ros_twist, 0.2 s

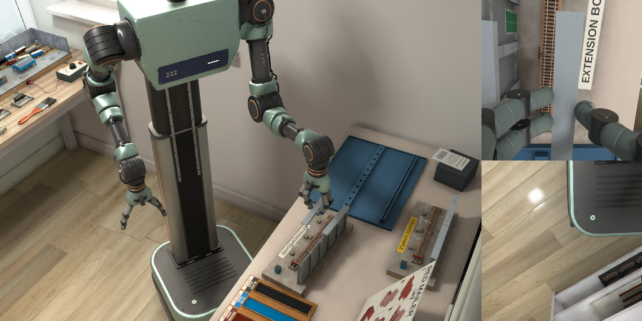R 99 -240 769, 0 0 -100, -1 100 0, 126, tips 0 -75 146, 12 74 147, -12 74 147. L 476 226 919, 1 1 -100, -88 -48 -2, 16, tips 0 19 145, 12 -14 147, -12 -14 146. Base. Camera 1476 -504 2139, -69 33 -64, 46 89 -4

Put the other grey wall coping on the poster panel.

right_twist: {linear: {x: 0.000, y: 0.000, z: 0.000}, angular: {x: 0.00, y: 0.00, z: 0.00}}
right_gripper: {position: 0.126}
right_thumb: {thumb_x: 0.000, thumb_y: 0.000, thumb_z: 0.000}
right_index: {index_x: 0.000, index_y: 0.000, index_z: 0.000}
right_middle: {middle_x: 0.000, middle_y: 0.000, middle_z: 0.000}
left_twist: {linear: {x: 0.111, y: -0.085, z: 0.012}, angular: {x: -0.01, y: 0.00, z: -0.04}}
left_gripper: {position: 0.001}
left_thumb: {thumb_x: 0.000, thumb_y: 0.000, thumb_z: 0.000}
left_index: {index_x: 0.000, index_y: 0.000, index_z: 0.000}
left_middle: {middle_x: 0.000, middle_y: 0.000, middle_z: 0.000}
cmd_vel: {linear: {x: 0.000, y: 0.000}, angular: {z: 0.00}}
